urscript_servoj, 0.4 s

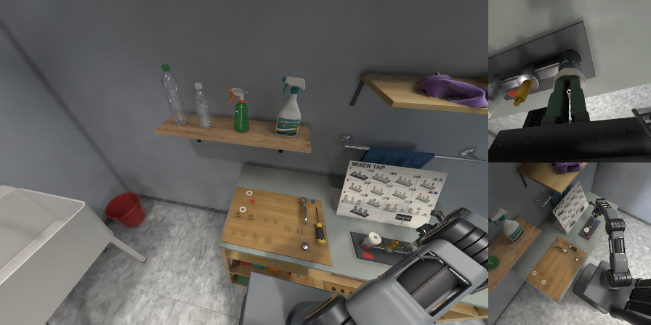R joints 52 62 60 0 58 -44, 432 -470 116, 0 0 -100, -14 -99 0, 7. Torso joints 554. Base. Camera 22 184 808, 72 16 -68, 21 -98 0
servoj([0.9019, 1.0880, 1.0396, 0.0016, 1.0126, -0.7654])
rq_move(235)
set_torso([0.554])
set_base([0.000, 0.000, 0.0000])

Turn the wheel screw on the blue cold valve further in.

servoj([0.9024, 1.0889, 1.0387, 0.0067, 1.0165, 0.1190])
rq_move(254)
set_base([0.000, 0.000, -0.0001])
